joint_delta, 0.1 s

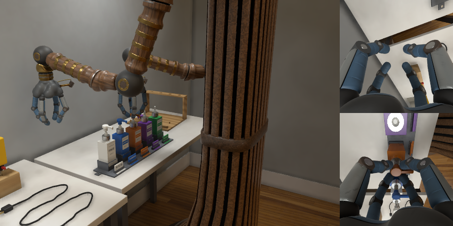R joints -37 -2 -6 110 0 -108 -92, 395 55 214, 0 0 -100, -70 71 0, 27, tips 0 -24 178, 24 0 178, 0 22 179, -23 0 178. L joints 31 14 -22 95 6 -107 17, 614 364 234, 0 -1 -100, -91 -43 0, 50, tips 0 35 178, 34 0 179, 0 -35 179, -35 0 179. Torso joints 642. Base. Camera -549 1271 698, 49 -82 -30, -86 -52 0

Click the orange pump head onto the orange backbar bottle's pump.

R502506501521501472502509t500495500i506500500m500507500r494500500 L500500500500500500500501i500500500m500500500r500500500 B500500500
